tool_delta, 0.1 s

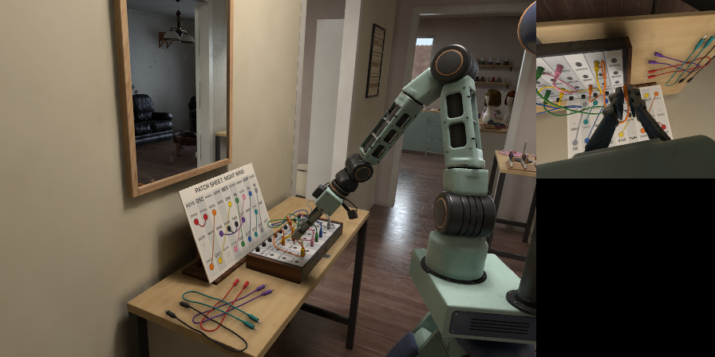R 114 489 1100, -56 81 15, -27 -1 -96, 11. Base. Camera 1450, 1 28 96, 100 -3 0

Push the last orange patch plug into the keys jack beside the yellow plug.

R514494501491490488494 B500500500
